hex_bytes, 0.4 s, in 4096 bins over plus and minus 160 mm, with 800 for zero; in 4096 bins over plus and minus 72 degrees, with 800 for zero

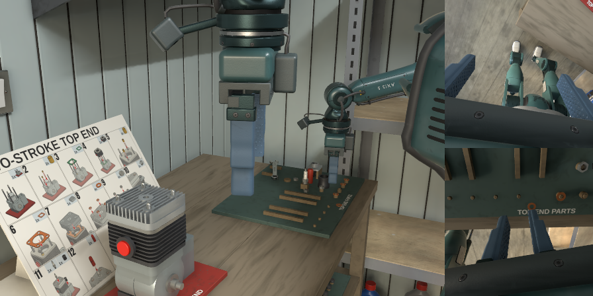R 283 418 1119, 1 100 0, 27 -1 96, 26. L 29 158 465, 0 100 0, 17 0 99, 110. Base. Camera 516, 0 29 96, 100 0 0

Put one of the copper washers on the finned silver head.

7388DE9DE806805848C3A800800800800800800000800800800
